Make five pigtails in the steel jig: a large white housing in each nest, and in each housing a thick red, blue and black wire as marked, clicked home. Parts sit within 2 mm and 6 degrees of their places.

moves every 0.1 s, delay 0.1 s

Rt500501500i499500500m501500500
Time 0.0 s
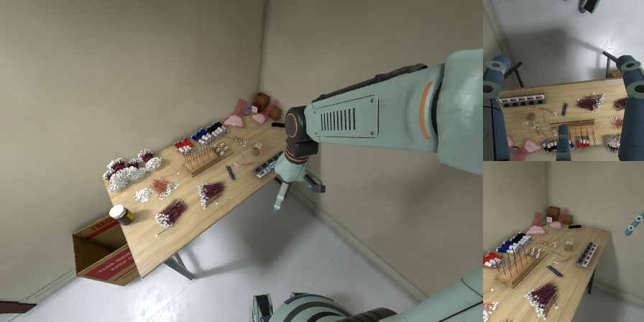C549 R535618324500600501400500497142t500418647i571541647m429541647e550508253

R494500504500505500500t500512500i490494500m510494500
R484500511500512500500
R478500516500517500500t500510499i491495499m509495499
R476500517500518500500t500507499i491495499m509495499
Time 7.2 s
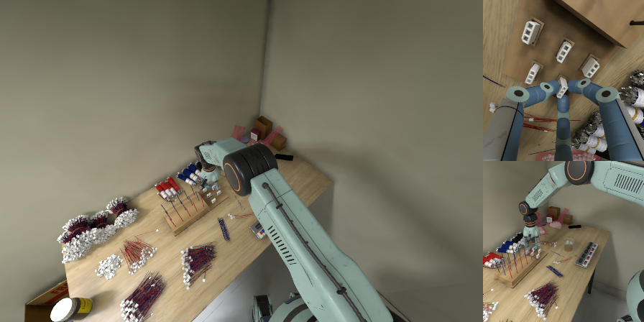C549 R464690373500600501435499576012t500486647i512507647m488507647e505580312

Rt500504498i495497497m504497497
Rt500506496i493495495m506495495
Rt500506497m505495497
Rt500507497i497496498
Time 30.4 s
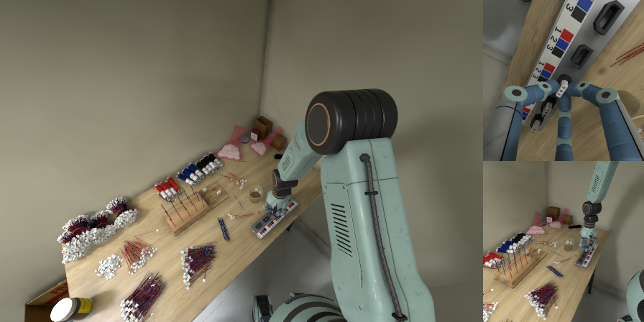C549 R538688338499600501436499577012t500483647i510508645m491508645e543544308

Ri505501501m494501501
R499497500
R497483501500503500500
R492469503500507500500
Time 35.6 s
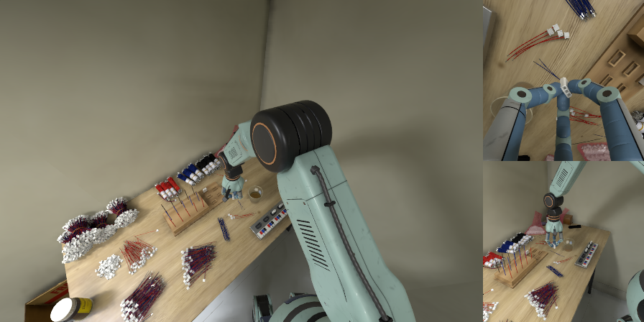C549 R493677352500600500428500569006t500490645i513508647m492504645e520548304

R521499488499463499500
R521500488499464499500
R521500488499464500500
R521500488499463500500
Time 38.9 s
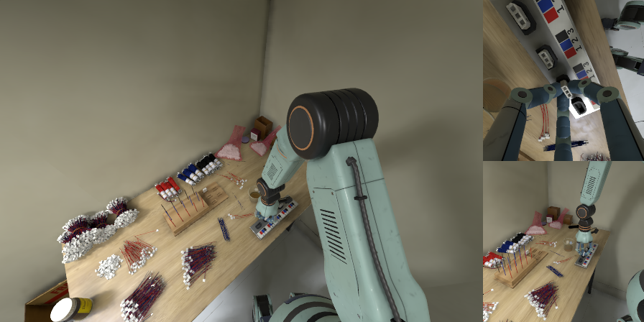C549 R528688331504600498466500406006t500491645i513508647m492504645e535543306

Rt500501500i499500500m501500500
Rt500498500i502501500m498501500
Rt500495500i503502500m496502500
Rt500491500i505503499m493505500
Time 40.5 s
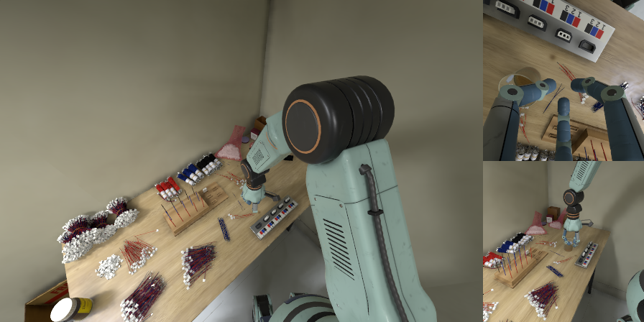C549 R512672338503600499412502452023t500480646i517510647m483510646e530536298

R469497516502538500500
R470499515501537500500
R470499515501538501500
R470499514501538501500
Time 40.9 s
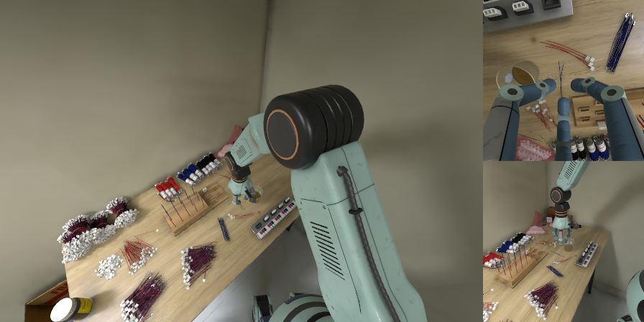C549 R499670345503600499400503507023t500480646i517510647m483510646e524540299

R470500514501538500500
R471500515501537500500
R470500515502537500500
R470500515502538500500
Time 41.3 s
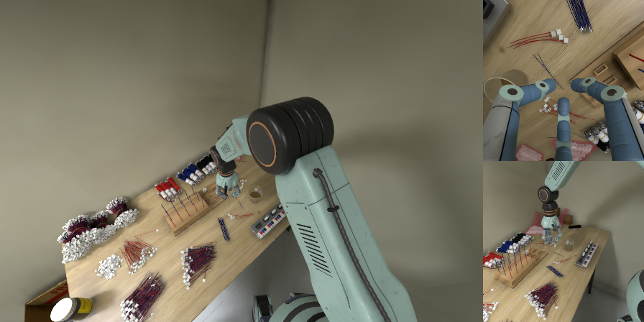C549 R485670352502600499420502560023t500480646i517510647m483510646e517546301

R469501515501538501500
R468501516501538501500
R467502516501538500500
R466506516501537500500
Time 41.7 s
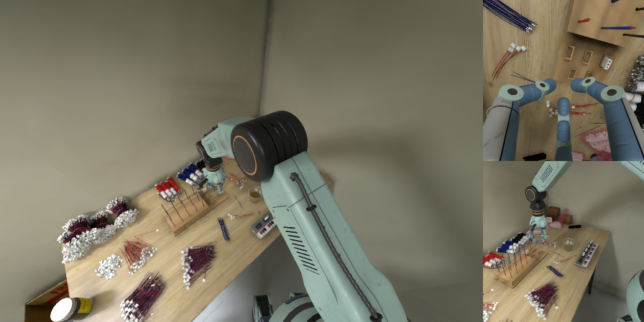C549 R471670359501600499467501594023t500480646i517510647m483510646e511554304

R465512517501537501500
R471518514501533501500
R482523509501525501500
R492520504501515501500
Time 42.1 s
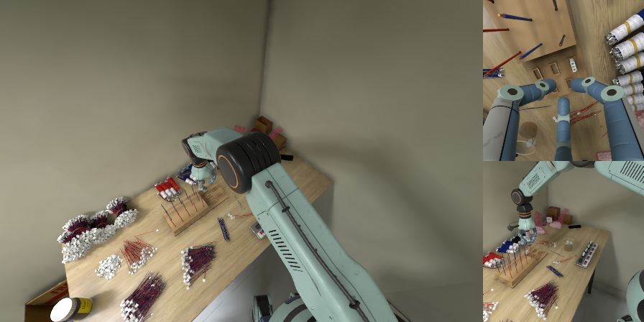C549 R457675366501600499520501598023t500480646i517510647m483510646e503569307

hold
R500502500500501500500
R500500500500500500500
hold
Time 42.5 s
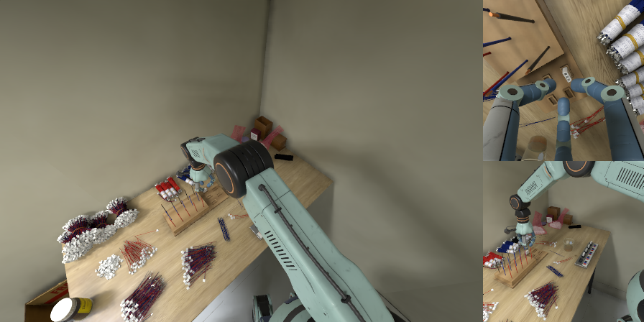C549 R455680367500600500534500594023t500480646i517510647m483510646e501574308

R500506500
R500517500501500500500
R500523501
R500522501
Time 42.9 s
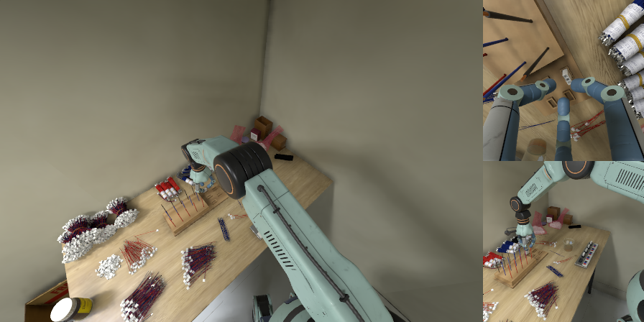C549 R455683367500600500534500594023t500480646i517510647m483510646e501576308

R500515500
R500506500
hold
R500500500
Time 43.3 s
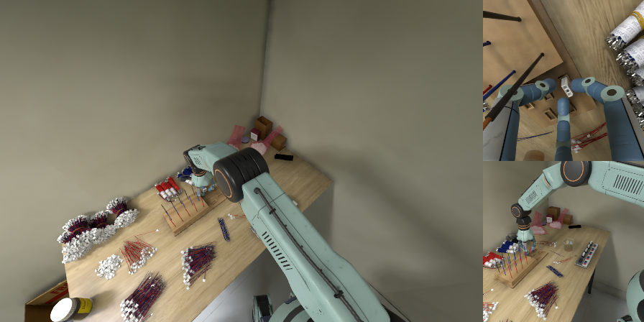C549 R455690367500600500534500594023t500480646i517510647m483510646e500581309

R500500500500501500500
hold
hold
Rt500504500i496497500m503498500
hold
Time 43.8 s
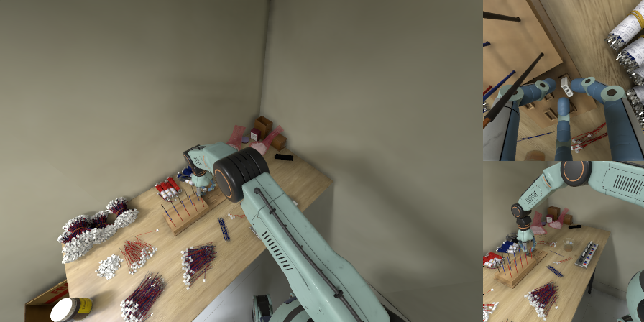C549 R455690367500600501534500594023t500480646i517510647m483510646e500581309

Rt500504500i496497500m504498500
Rt500504500i495497500m504498500
Rt500504500i495498500m504498500
Rt500500501i499500499m504497500
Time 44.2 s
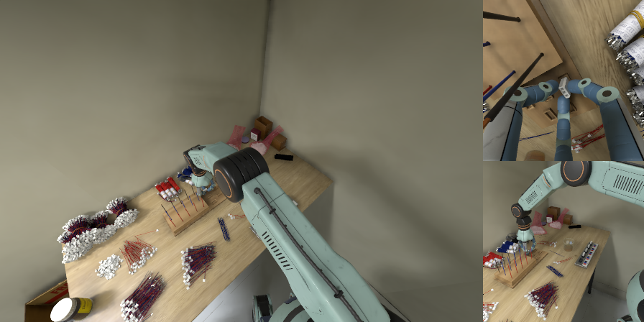C549 R455690367500600501534500594014t500485646i513507647m487508646e500581309

Rt500501499i496498498m502498499
Rt500505497i492495495m506497496
Ri492495496m505498497
Rt500503499i493496497m503500498
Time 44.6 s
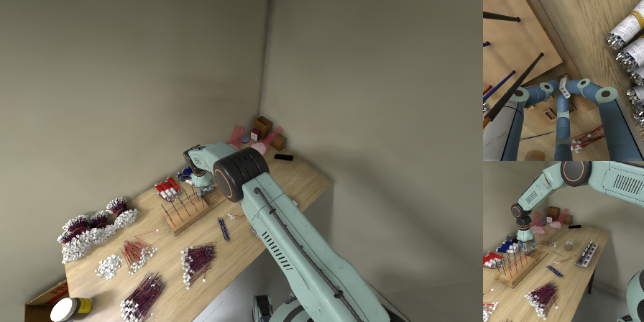C549 R455690367500600501534500594011t500486646i512507647m489506646e500581309

Rm503499498
Ri493497497
hold
R502492499500495500500
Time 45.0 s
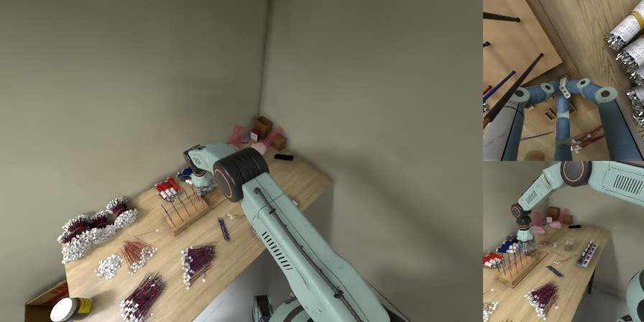C549 R455690367500600501534500594010t500487646i513506647m489505645e500581309

R504478497500487500500
R511471492500478500500m504499499
R520475486500470500500t500503499i493496497
R526484483499465500500t500503498i492495496m505499498
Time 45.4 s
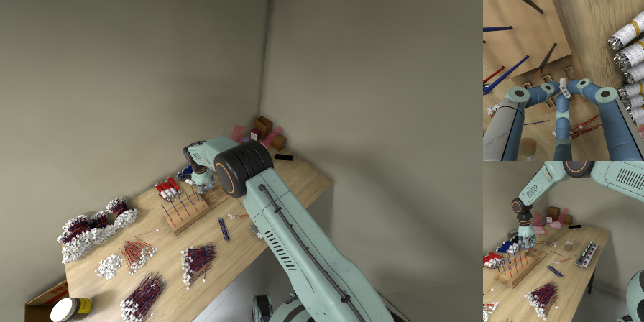C549 R457682365500600501516499599009t500487646i512507647m489504645e502572308

R528491482499464499500
R528496481499464499500
R526498481499463500500
R526499482499462500500
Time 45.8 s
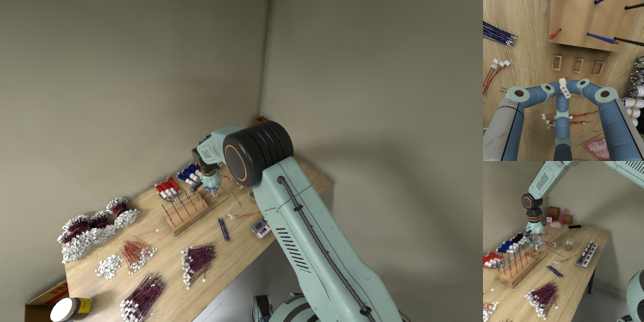C549 R469677357500600501463499593008t500488645i512507647m490504645e508558305

R526500484499463499500i491495495
R525500484499464499500
R524500483499464500500
R524500483499463500500
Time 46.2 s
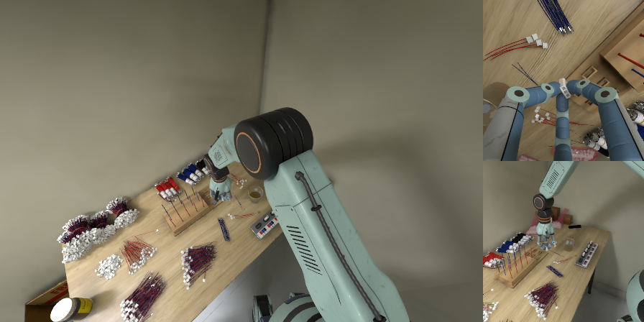C549 R480677350500600500419500558008t500488645i512506647m490504645e514550303

R524500484500463500500
R524500484500463500500m505501498
R525501483499463499500
R525500483499463499500
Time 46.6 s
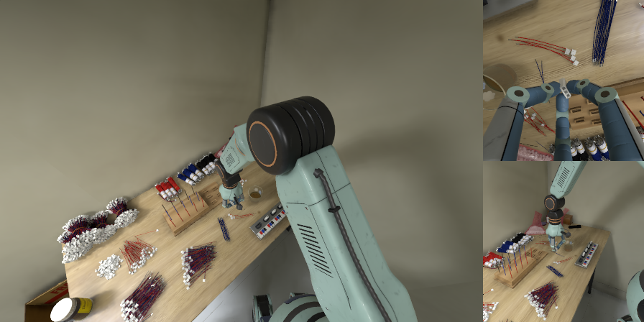C549 R491677342500600500400500505008t500488645i512506647m490504645e519544301

R525501483499463500500
R527501482499463500500
R527502482499464500500
R528503481499464500500
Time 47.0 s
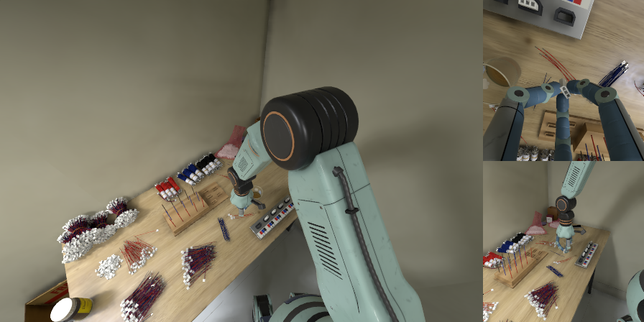C549 R502678334500600500413500451008t500488645i512506647m490504645e524539299

R530505480499463500500
R528508482500466500500
R522512485500473500500
R513511490499483500500
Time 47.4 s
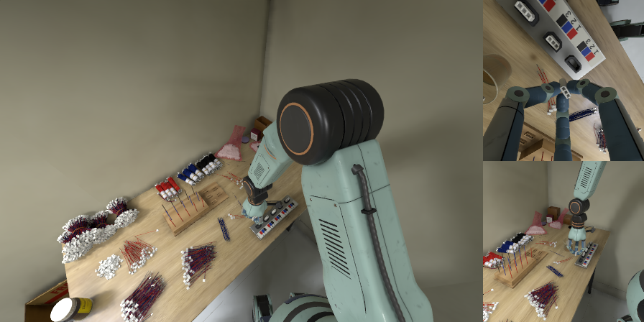C549 R515680326501600499451500413008t500488645i512506647m490504645e529537299

R506506495499492499500
hold
R500500500
hold
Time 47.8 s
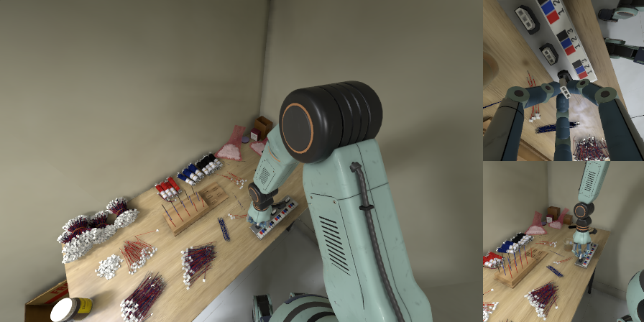C549 R519683323501600499466499406008t500488645i512506647m490504645e530538300

R499501500500500499500
R499503499499499497500t500501500m505502499
R500504499498498496500
R500505500
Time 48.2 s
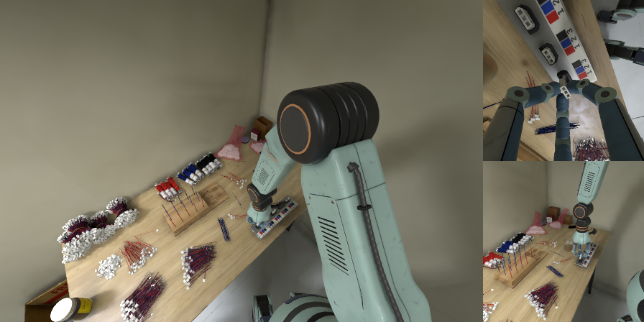C549 R518684323503600498466499406008t500488645i512506647m490504645e529539301

R500505500
R500505500
R500506500
R500506500
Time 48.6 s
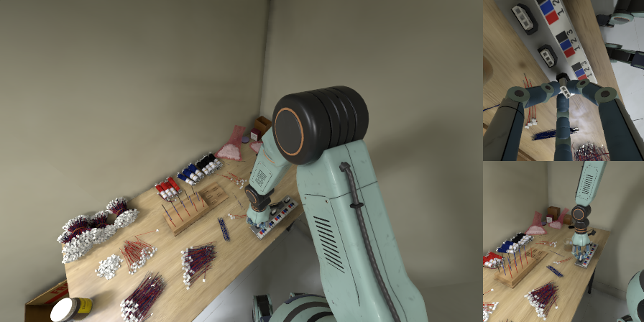C549 R519686323506600497467499406008t500488645i512507647m490505645e528541302

R500505500i492493495m505501498
R500503500
hold
hold
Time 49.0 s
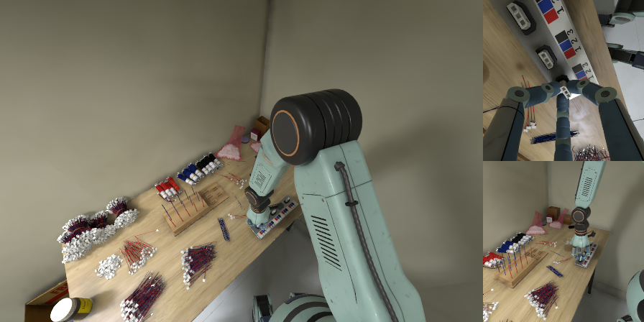C549 R519688323506600497467499406008t500488646i512506647m491504645e527543303

Rt500503499i492496496m503499499
Rt500500499i495498497m501501499
Rt500496500i501501499m496504501
Rt500493501i504503500m493506502
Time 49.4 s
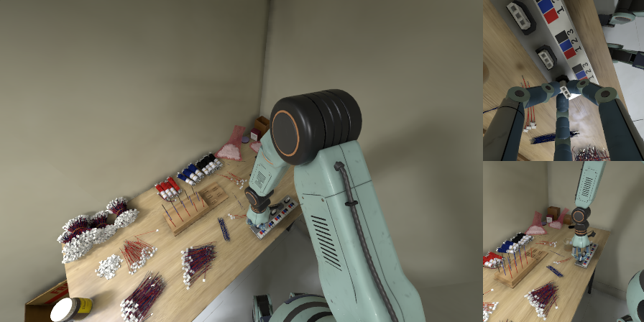C549 R519688323506600497467499406008t500488645i512507647m490504645e527543303

Rt500493501i505503500m493506502
Rm493505502
R500498500500501500500i502501500
R499483500501507500500m498501500
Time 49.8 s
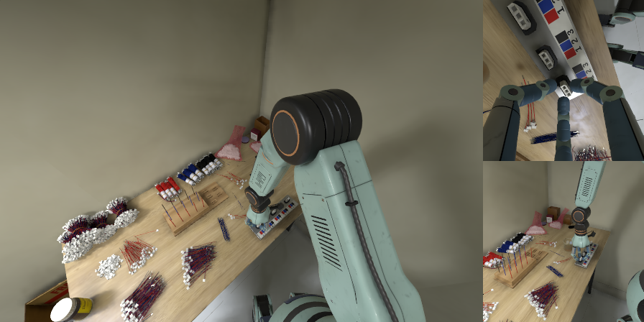C549 R519688323505600497467499406022t500480646i517510647m484510646e527543303

R497467500501514500500m501499500
R492459500501524499500
R485456502502533499500
R477460504502537499500
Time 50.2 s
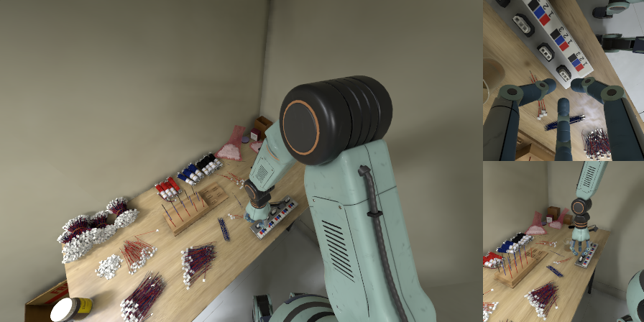C549 R517676323505600498448501415024t500480646i517510647m482510647e529534296

R471468504502537500500
R467476504501537500500
R465480504501538500500
R464484505502537500500
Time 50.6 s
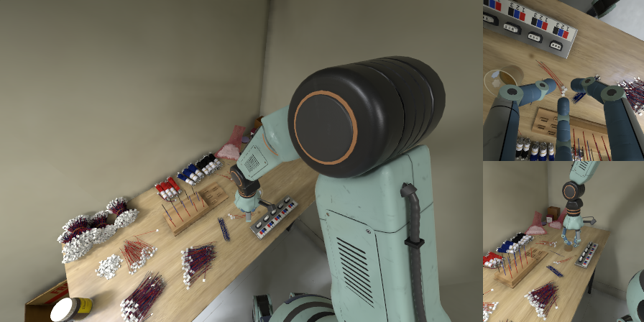C549 R505661324504600498410503456024t500480646i517510647m483510647e528526286

R464488505502537500500
R463491505501538500500
R463494505501537500500
R464496504502536500500
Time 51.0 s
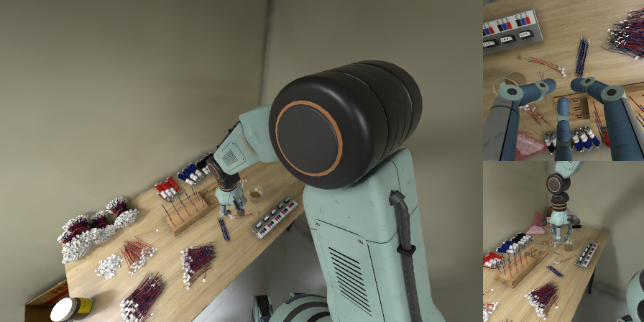C549 R489655327504600498401504512024t500480646i517510647m483510647e523527284

R464496504502537500500
R464497505502538501500
R464499505502538501500
R463500505501537501500
